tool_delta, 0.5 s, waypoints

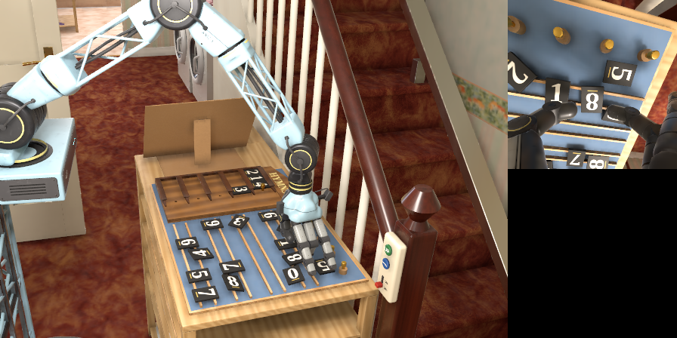R 143 881 1243, 2 100 -4, 44 -4 -90, 46, tips 0 -36 158, 30 125 157, 0 34 160, -30 125 157. Camera 936, 1 46 89, 100 -3 0

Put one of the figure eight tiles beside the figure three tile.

R497501534500500500501t500500500i500500500m500498500r500500500
